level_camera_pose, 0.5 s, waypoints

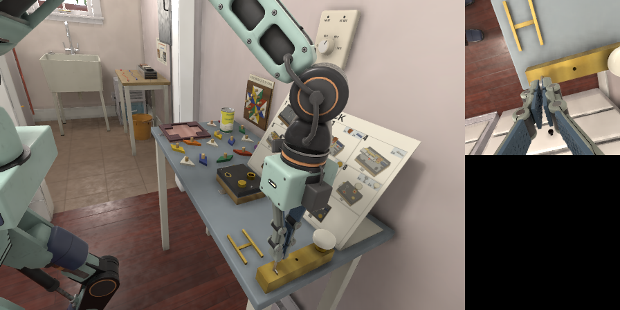R 116 338 303, 0 100 0, 88 0 47, 3. Base. Camera 429, 4 46 89, 100 -9 0
R529584326500600500588500547003 B500500500

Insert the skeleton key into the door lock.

R525577338501600500588500547000 B499500500
